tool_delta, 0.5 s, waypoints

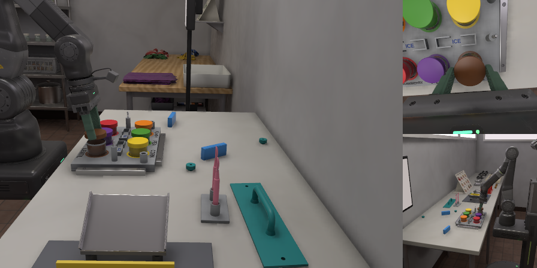R -286 318 897, 18 98 1, 6 0 -100, 58. Base. Camera 1268, 1 33 94, 100 -4 0

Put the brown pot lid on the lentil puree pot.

R498500514500500500497 B500500500
